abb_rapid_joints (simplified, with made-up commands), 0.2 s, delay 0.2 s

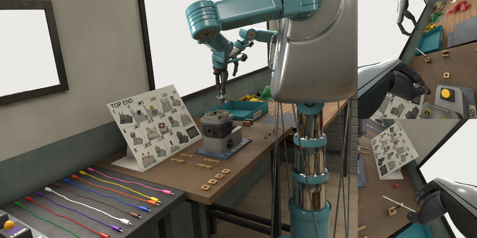R joints 15 62 -22 131 48 -69 28, 389 -271 273, 0 0 -100, 94 34 0, 29, tips 15 25 124, 21 69 125, 4 69 126. L joints 87 35 -112 123 45 -42 47, 348 30 242, 0 -1 -100, -49 87 -1, 1, tips 15 -38 124, 24 -54 125, 6 -56 125. Torso joints 510. Base. Camera -13 1304 498, 40 -88 -26, -92 -39 -10
T_ROB_R: MoveAbsJ [14.7,62.3,-22.2,130.8,48.1,-69.1,28.1], v10, fine, tool0;
T_ROB_R: g_MoveTo 29.5;
T_ROB_R: Set_thumb [15.2,24.6,124.0];
T_ROB_R: Set_index [21.2,69.2,125.0];
T_ROB_R: Set_middle [3.9,69.0,125.5];
T_ROB_L: MoveAbsJ [87.1,35.0,-111.9,123.2,45.3,-42.1,47.1], v10, fine, tool0;
T_ROB_L: g_MoveTo 1.4;
T_ROB_L: Set_thumb [15.2,-38.4,123.9];
T_ROB_L: Set_index [24.0,-53.8,125.1];
T_ROB_L: Set_middle [5.8,-55.7,125.3];
Set_torso [509.8];
Set_base [0.0,0.0,0.0];

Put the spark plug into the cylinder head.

T_ROB_R: MoveAbsJ [14.7,62.3,-22.3,130.6,48.0,-69.0,28.0], v10, fine, tool0;
T_ROB_R: g_MoveTo 29.2;
T_ROB_R: Set_thumb [15.1,24.4,124.0];
T_ROB_R: Set_index [20.8,69.2,125.0];
T_ROB_L: MoveAbsJ [90.5,47.6,-119.2,124.1,49.6,-32.7,35.4], v300, fine, tool0;
T_ROB_L: g_MoveTo 0.1;
T_ROB_L: Set_thumb [15.4,-48.6,120.8];
T_ROB_L: Set_index [23.0,-49.4,123.8];
T_ROB_L: Set_middle [5.4,-48.8,122.4];
